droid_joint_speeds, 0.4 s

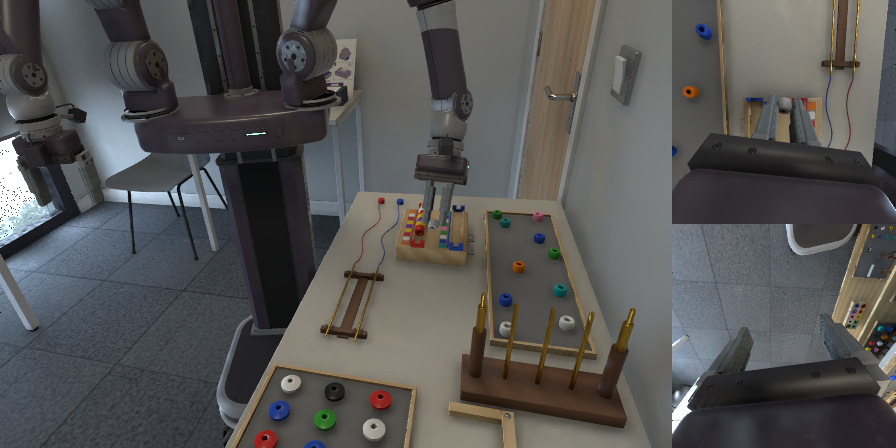R joints 17 4 32 122 0 23 -17, 316 -266 203, 0 0 -100, 0 100 0, 94. L joints 65 22 53 93 68 30 27, 289 431 98, 42 -19 -89, -39 -92 1, 21. Torso joints 772. Base. Camera 1039 290 519, -87 -6 -49, -3 100 -8

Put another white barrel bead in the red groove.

[0.00, 0.00, 0.00, 0.00, 0.00, 0.00, 0.00, 0.00, 0.52, -0.06, 0.60, -0.16, 0.60, 0.55, -0.87, 0.81, 0.000, 0.000, 0.000, 0.000]
